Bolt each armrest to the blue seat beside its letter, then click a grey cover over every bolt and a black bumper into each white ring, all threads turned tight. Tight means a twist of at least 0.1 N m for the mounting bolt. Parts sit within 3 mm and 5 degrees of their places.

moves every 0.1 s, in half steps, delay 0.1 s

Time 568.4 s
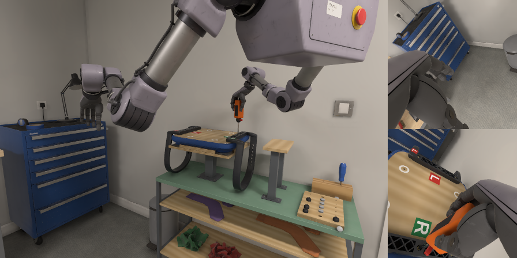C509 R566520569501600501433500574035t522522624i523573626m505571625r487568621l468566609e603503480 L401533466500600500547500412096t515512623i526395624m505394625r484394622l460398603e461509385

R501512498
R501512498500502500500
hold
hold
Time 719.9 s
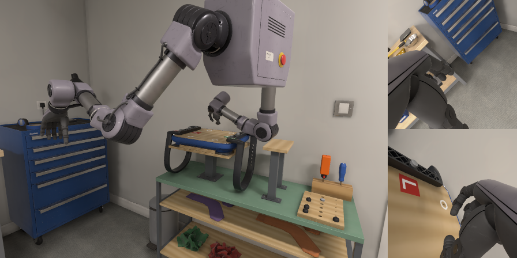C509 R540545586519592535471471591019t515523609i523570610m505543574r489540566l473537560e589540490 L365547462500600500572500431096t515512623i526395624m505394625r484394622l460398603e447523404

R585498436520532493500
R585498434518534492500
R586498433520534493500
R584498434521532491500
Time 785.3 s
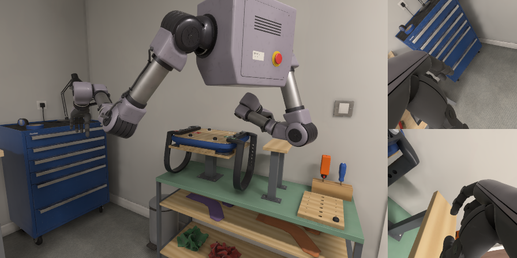C509 R605548533542590492560479577022t515521608i523572610m505544574r489540566l473537559e610532449 L371547500500600500556500417096t515512623i526395624m505394625r484394622l460398603e439523426

R562510406499522487500
R561512403501522487500
R561514403500522489500
R558522405500524489500
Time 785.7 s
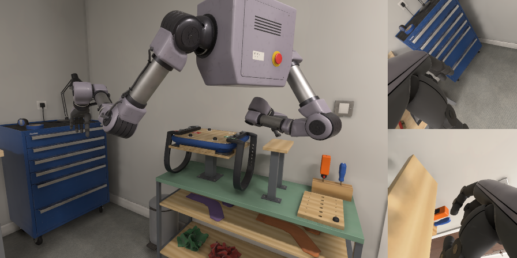C509 R618550513549586485569473567022t515521608i523572610m505544574r489540566l473537559e619519431 L371547500500600500556500417096t515512623i526395624m505394625r484394622l460398603e439523426

R552534409499524491500
R541552415500522494500
R535570421502520494500
R529582430503520497500
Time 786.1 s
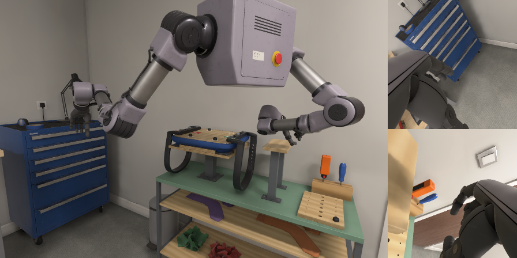C509 R629558494550583478577468555022t515521608i523572610m505544574r489540566l473537559e621507419 L371547500500600500556500417096t515512623i526395624m505394625r484394622l460398603e439523426

R525590435504518500500
R524594443507516503500
R522598448510516506500
R525602452515518510500
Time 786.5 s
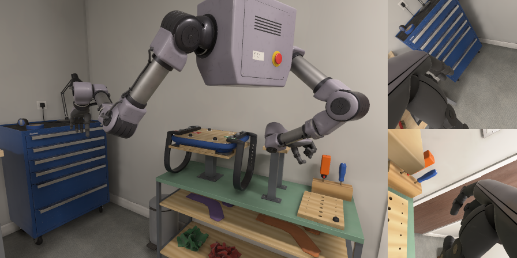C509 R634578481547584475584466543022t515521608i523572610m505544574r489540566l473537559e619506417 L371547500500600500556500417096t515512623i526395624m505394625r484394622l460398603e439523426

R527600457518520514500
R533594459521520517500
R538590463524522520500
R542584465524524522500
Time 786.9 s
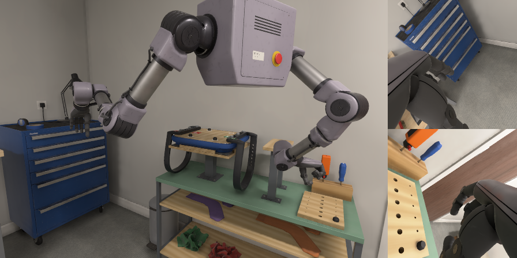C509 R640599472535592481592470526022t515521608i523572610m505544574r489540566l473537559e622506419 L371546500500600500556500417096t515512623i526395624m505394625r484394622l460398603e439523426

R542574474521524523500
R544568476520524527500
R547560479518524526500
R546556481517522528500
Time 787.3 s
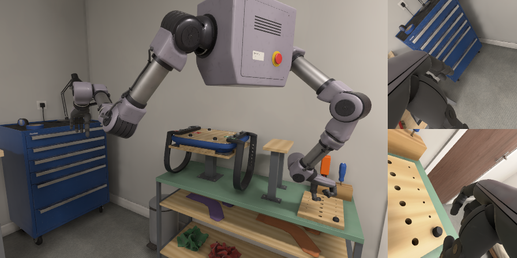C509 R649615466516598492599485505022t515521608i523572610m505544574r489540566l473537559e629506424 L371546500500600500556500417096t515512623i526395624m505394625r484394622l460398603e439523426

R540554485516520525500
R528552489511514517500
R512546496503506508500
R503528499
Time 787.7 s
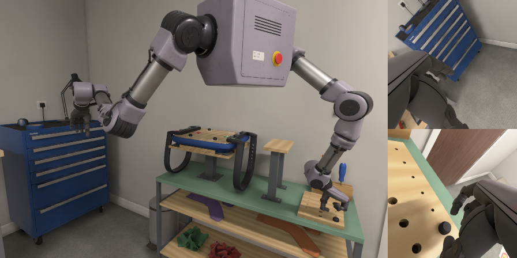C509 R656627464501600500600499492022t515521608i523572610m505544574r489540566l473537559e631508429 L371547500500600500556500417096t515512623i526395624m505394625r484394622l460398603e439523426

R500510500499500502500
hold
hold
hold
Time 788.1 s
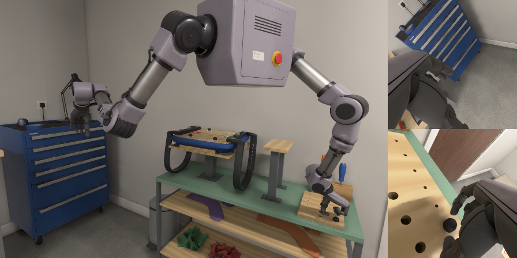C509 R656629464499600500600501492022t515521608i523572610m505544574r489540566l473537559e631509430 L371547500500600500556500417096t515512623i526395624m505394625r484394622l460398603e439523426

R511510494501500498500
R522520487
R519524490
R510524495
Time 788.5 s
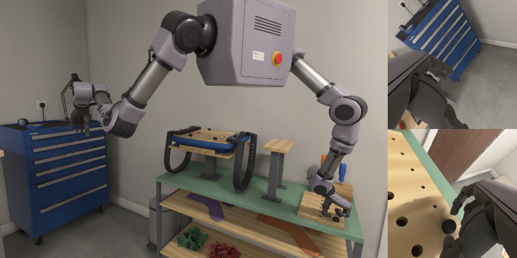C509 R658632462500600500600500492022t515521608i523572610m505544574r489540566l473537559e630511431 L371547500500600500556500417096t515512623i526395624m505394625r484394622l460398603e439523426

R503514499
hold
hold
Rt500504500i500496500
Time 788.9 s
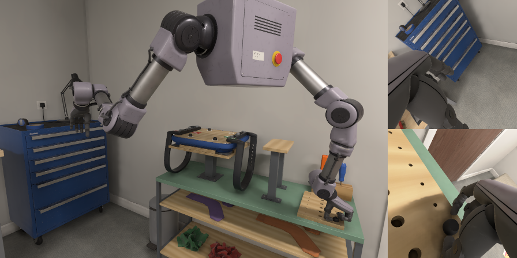C509 R659634462500600500600500492021t515521608i523572610m505544574r489540566l473537559e629512432 L371547500500600500556500417096t515512623i526395624m505394625r484394622l460398603e439523426

Rt500505500i499495500
Ri499495500
Ri499495500
Ri499495500
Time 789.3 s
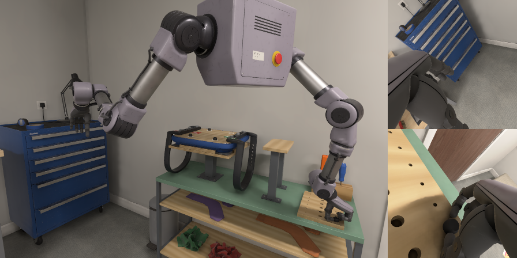C509 R659634462500600500600500492014t515526608i523566610m505544574r489540566l473537559e629512432 L371547500500600500556500417096t515512623i526395624m505394625r484394622l460398603e439523426

Rt500501500i499495500
Rt500502500i499495500
Rt500499500i500499500
Rt501502499i500498498m500500499r500500499l500500499
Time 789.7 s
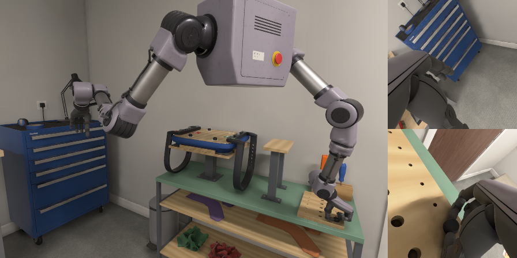C509 R659634462500600500600500492011t515526609i522561610m505544574r489540566l473537559e629512432 L371547500500600500556500417096t515512623i526395624m505394625r484394622l460398603e439523426

Rm500500497r500500497l500500498
Rt501504499i500497499
Rt500503500m500500497r500500497l500500498
Rm500500497r500501498l500501498
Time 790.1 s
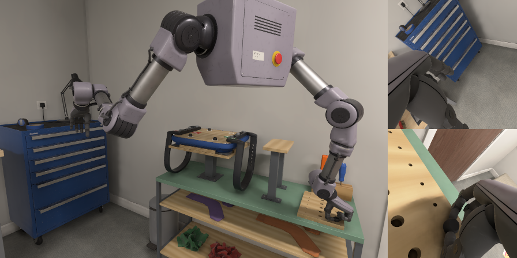C509 R659634462500600500600500492011t516527608i522561610m505544571r489540563l473537557e629512432 L371547500500600500556500417096t515512623i526395624m505394625r484394622l460398603e439523426

Rr500501498
hold
R500490500
R500472500500498500500
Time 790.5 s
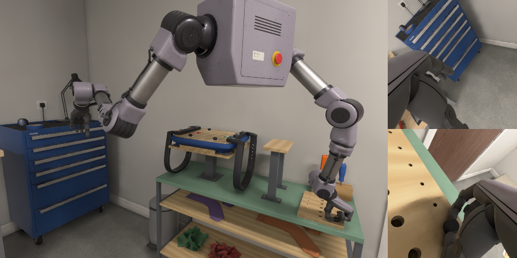C509 R659634462500600500600500492011t515527609i522561610m505544569r488541561l473538556e629512432 L371547500500600500556500417096t515512623i526395624m505394625r484394622l460398603e439523426

R500448504501498496500
R499422513505502487500
R492412525509504476500
R486410535514506469500
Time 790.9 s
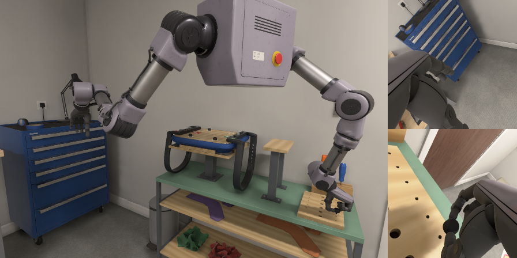C509 R659619464509600503599491491011t515527609i522561610m505544569r488541561l473538556e634503427 L371547500500600500556500417096t515512623i526395624m505394625r484394622l460398603e439523426

R481410544519506467500
R479408548519506469500
R473404552518504470500
R470404555516502474500
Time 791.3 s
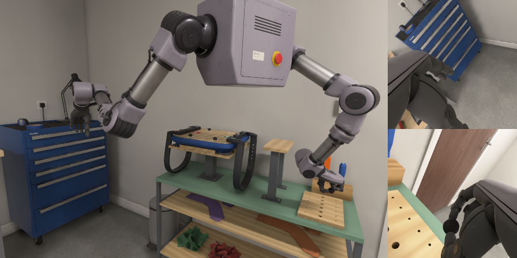C509 R655599475530594514595472485011t515527609i522561610m505544569r488541561l473538556e633500423 L371547500500600500556500417096t515512623i526395624m505394625r484394622l460398603e439523426

R465406557514502480500
R461412562513502484500
R460416564509500487500
R460414566506500490500
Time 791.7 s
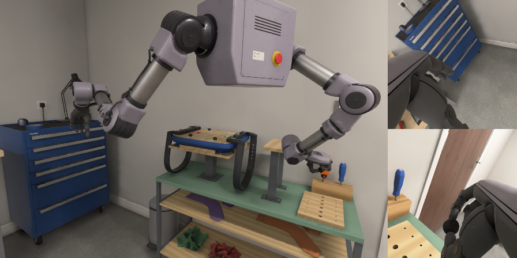C509 R648580487541588522591462481011t515527609i522561610m505544569r488541561l473538556e632501423 L371547500500600500556500417096t515512623i526395624m505394625r484394622l460398603e439523426

R462412565507498494500
R465410568508496497500
R467414569507490498500
R467420573507486503500
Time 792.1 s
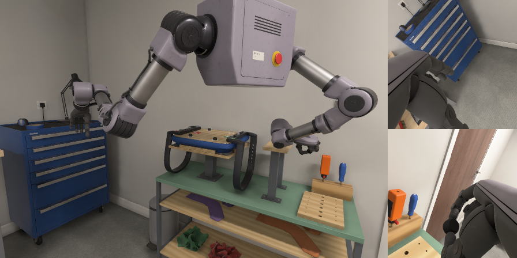C509 R640562501543586527590461483011t515527609i522561610m505544569r488541561l473538556e635503428 L371547500500600500556500417096t515512623i526395624m505394625r484394622l460398603e439523426

R468428582507480509500
R471438592508474512500
R473452597506470511500
R469462602506468513500
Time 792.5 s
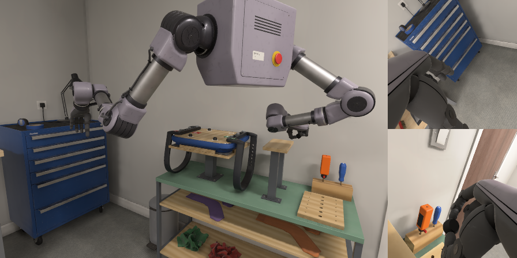C509 R633549520530588538595468498011t515527609i522561610m505544569r488541561l473538556e647501443 L371547500500600500556500417096t515512623i526395624m505394625r484394622l460398603e439523426

R464480598504466512500
R456496590499462513500
R455510579500462511500
R459514568501462509500
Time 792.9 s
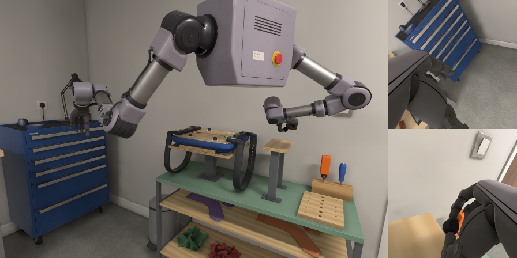C509 R624547539512589544595476522011t515527609i522561610m505544569r488541561l473538556e657496463 L371547500500600500556500417096t515512623i526395624m505394625r484394622l460398603e439523426

R458516563500462504500
R453514566497462503500
R442508572494466504500
R433496579490472505500
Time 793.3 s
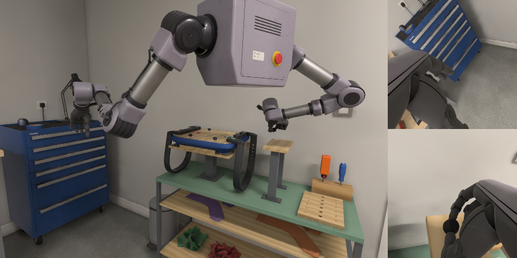C509 R613550554497590543586480547011t515527609i522561610m505544569r488541561l473538556e657497474 L371547500500600500556500417096t515512623i526395624m505394625r484394622l460398603e439523426

R428488586488480504500
R427482590487486501500
R430482593485490499500
R434486594484492496500
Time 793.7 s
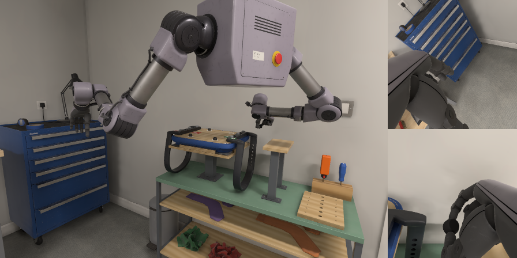C509 R598547572492594533580486558011t515527609i522561610m505544569r488541561l473538556e640518484 L371547500500600500556500417096t515512623i526395624m505394625r484394622l460398603e439523426

R432492598482494495500
R428494597481496495500
R427502594477498493500
R427512590475498492500
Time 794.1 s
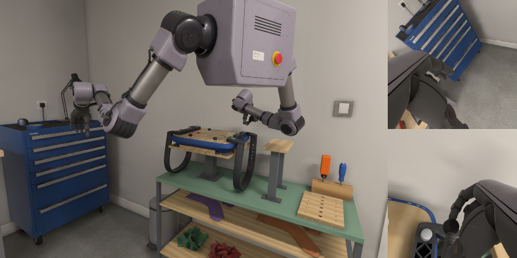C509 R583547591495598518578493563011t515527609i522561610m505544569r488541561l473538556e606533502 L371547500499600500556501417096t515512623i526395624m505394625r484394622l460398603e439523426

R428528581475496492500
R433550573478496491500
R452560552483496494500
R477560527491498496500
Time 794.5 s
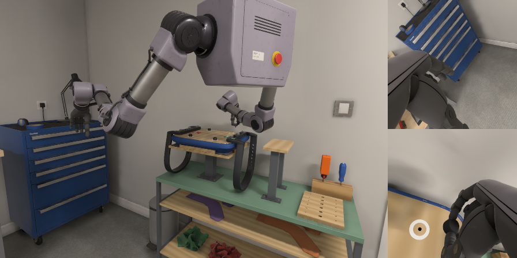C509 R569555605499600501575500566011t515527609i522561610m505544569r488541561l473538556e581531516 L371546500499600500556501417096t515512623i526395624m505394625r484394622l460398603e439523426

R497542507499500497500
R502522501
hold
hold
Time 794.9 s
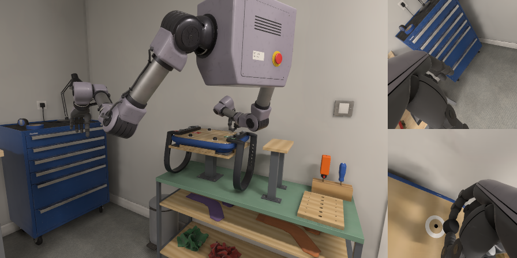C509 R569561606500600500575500566011t515527609i522561610m505544569r488541561l473538556e580531516 L371547500500600500556500417096t515512623i526395624m505394625r484394622l460398603e439523426

R503500499
hold
hold
R492504510
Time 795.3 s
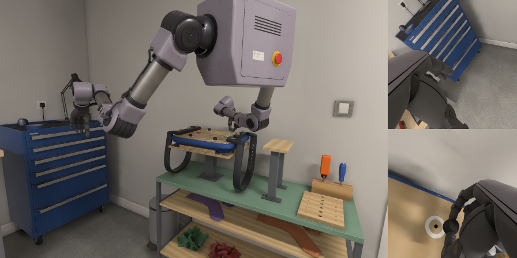C509 R569561606500600500575499566011t515527609i522561610m505544569r488541561l473538556e580531515 L371547500500600500556500417096t515512623i526395624m505394625r484394622l460398603e439523426

R486508518
R487512516
R493516508
R497518501
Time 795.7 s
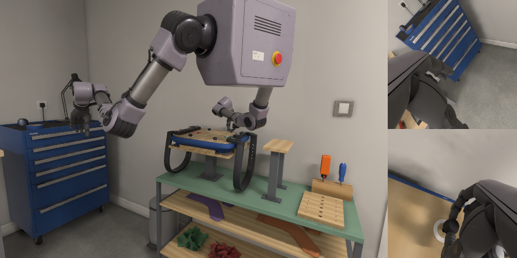C509 R567563609501600500575499566011t515527609i522561610m505544569r488541561l473538556e577530517 L371547500500600500556500417096t515512623i526395624m505394625r484394622l460398603e439523426

R500516500t500502499i500498500
R500510500t500501500i500499500
Rt500499500i500500499
Ri500501499
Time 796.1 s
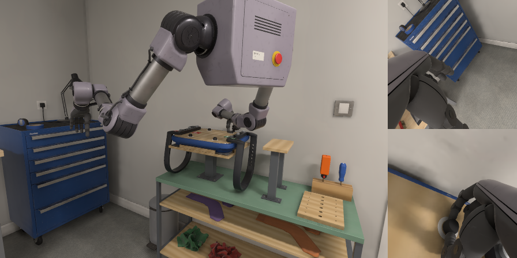C509 R567566609500600500575499566011t515527609i522562610m505544569r488541561l473538556e577530517 L371547500500600500556500417096t515512623i526395624m505394625r484394622l460398603e439523426

Rt500499500
Rt500499500i500502500
Rt500496500i500503500
Rt500494500i501508500m500500502r500500502l500500501
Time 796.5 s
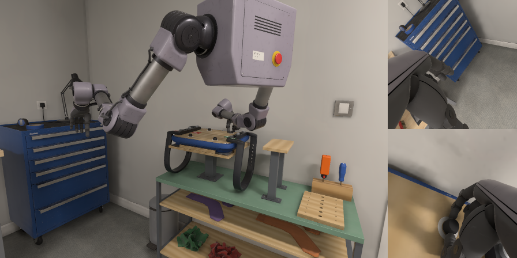C509 R567566609500600500575499566014t515525609i522564610m505544569r488541561l473538556e577530517 L371547500500600500556500417096t515512623i526395624m505394625r484394622l460398603e439523426

Rt501496500m500500503r500499503l500499502
Rt501500500m500500504r500499504l500499503
Rt500502500m500500503
Rm500500502r500500502l500500502
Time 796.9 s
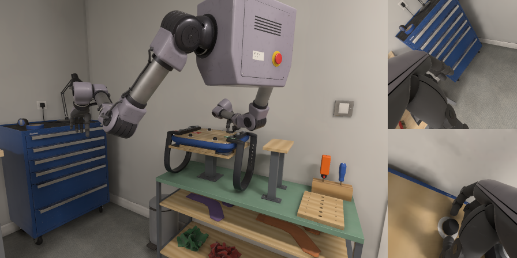C509 R567566609500600500575499566020t516522609i523571610m505544573r489540565l473537559e577530517 L371547500500600500556500417096t515512623i526395624m505394625r484394622l460398603e439523426

hold
Rm500500501r500500501
hold
R500498500
R500482500
R503464497503498499500
R515448484510490495500
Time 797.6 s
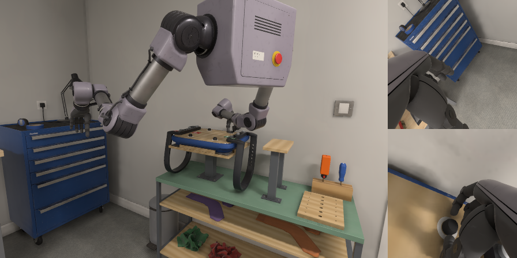C509 R567563609500600501575499566020t515523609i523571610m505544574r489540566l473538559e577530517 L371547500500600500556500417096t515512623i526395624m505394625r484394622l460398603e439523426

R531444465516484491500
R541448449520478486500
R546456443523476485500
R546462441525476486500
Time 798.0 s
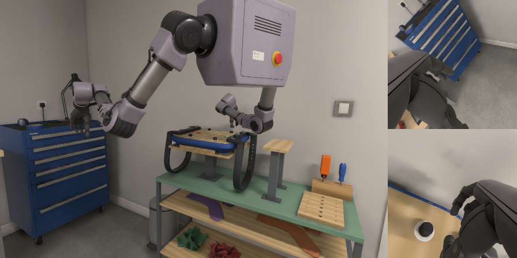C509 R573552602507599514566485574020t515523609i523571610m505544574r489540566l473538559e590535505 L371547500500600500556500417096t515512623i526395624m505394625r484394622l460398603e439523426

R544468442523478485500
R533474453518482488500
R521482467512486492500
R510490485506492496500
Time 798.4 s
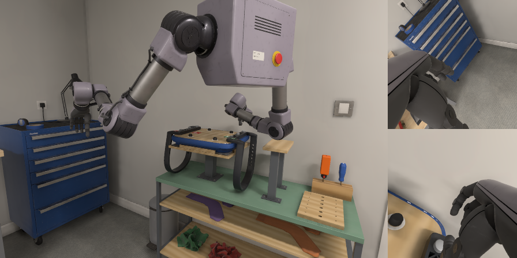C509 R582545592512595529553469579020t515523609i523571610m505544574r489540566l473538559e605536492 L371547500500600500556500417096t515512623i526395624m505394625r484394622l460398603e439523426

hold
hold
hold
hold
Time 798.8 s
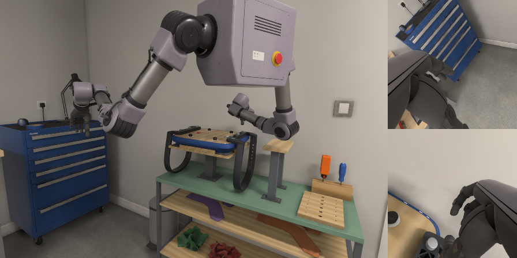C509 R582544591513594531550467580020t515523609i523571610m505544574r489540566l473538559e606536491 L371547500500600500556500417096t515512623i526395624m505394625r484394622l460398603e439523426

Rt513506503i501507503m500500505r500500501
Rt536525500i503531508m500511532r500499516l500499506
Rt548545489i505556499m500554551r499525548l499507528
Rt536560473i506560485m500597529r494577547l492543544
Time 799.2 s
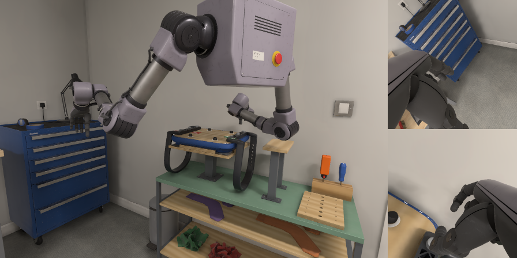C509 R582545591513594531551467580020t551544610i526602618m505556609r489540587l473536569e606536491 L371547500500600500556500417096t515512623i526395624m505394625r484394622l460398603e439523426

Rt505560465i504536484m500597494r492598517l484579523
Rr493575488l484576496
Rt491515490i501506494m500513490l492537487
Rt499498502i499494506m500494505r499510491l498508494
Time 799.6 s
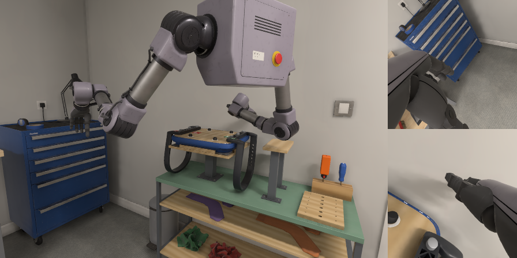C509 R582545591513594531551467580028t559601576i530639601m505650605r481638605l457617591e606536491 L371547500500600500556500417096t515512623i526395624m505394625r484394622l460398603e439523426

Rt497486509i496464524m500456520r502481511l502493505
Rt488473512i493430528m500413503r507429513l508464513
Rt475462507i492420515m500408466r508405479l515430494
Rt468458497i495445502m500441454r506427453l513433468
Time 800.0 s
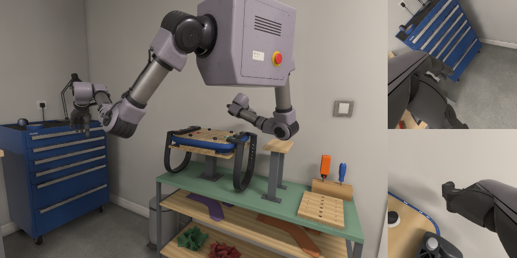C509 R582545591513594531551467580000t548576588i523576629m505562612r487569615l466577604e606536491 L371547500500600500556500417096t515512623i526395624m505394625r484394622l460398603e439523426

Ri498475497r502470453l507461457
Rm500497490
Rt493495494i500501500m500499494r500500492
R500502500t495498496i500499500m500500495l500500497
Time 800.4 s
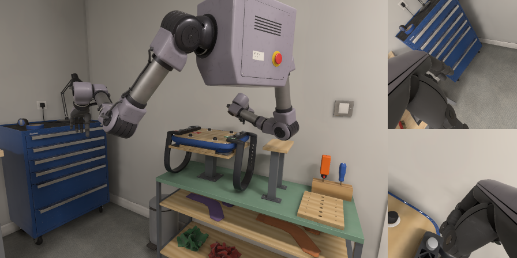C509 R582545591513594531551467580000t525547583i521550625m505543578r489540568l473538561e606536491 L371547500500600500556500417096t515512623i526395624m505394625r484394622l460398603e439523426

R500516500t496497497
R500530500i500498500l500500499
R502542501
R502546501
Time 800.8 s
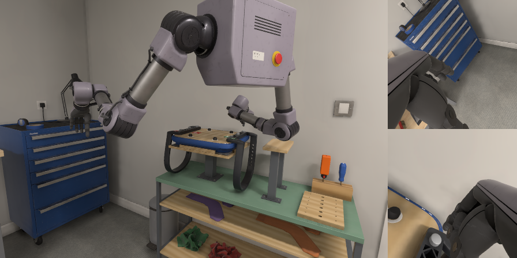C509 R583550591513594531551467580000t521544580i520546624m505543575r489540566l473538560e606536489 L371547500500600500556500417096t515512623i526395624m505394625r484394622l460398603e439523426

R500540500
R497528497
R497522497
R498528495500500500500i500502501
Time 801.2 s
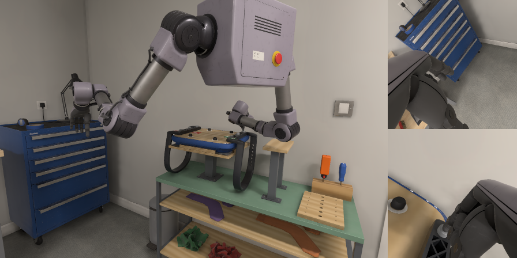C509 R583555591513594532550466579000t521544580i520546624m505543575r489540566l473538560e605537487 L371547500500600500556500417096t515512623i526395624m505394625r484394622l460398603e439523426

R498528495
Ri500503501
hold
hold
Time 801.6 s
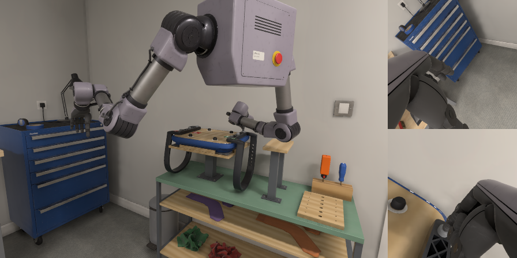C509 R583555591513593534550464579000t521544580i520547624m505543575r489540566l473538560e605537486 L371547500500600500556500417096t515512623i526395624m505394625r484394622l460398603e439523426

R499520497i500501500
R498514499
R500506500i500499500
R501496503i500499500
R501486503i500501500
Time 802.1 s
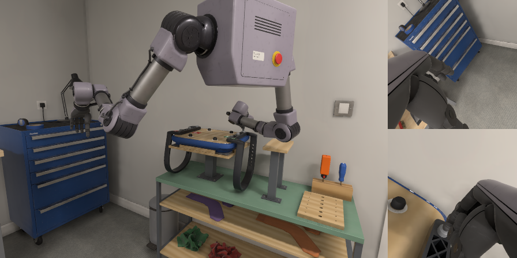C509 R582555591513594532550466579000t521544580i520547624m505543575r489540566l473538560e605537487 L371547500500600500556500417096t515512623i526395624m505394625r484394622l460398603e439523426

R500476500
R494478489500498500500i500501500
R484486475500494500500
R473494453500484500500i500502501
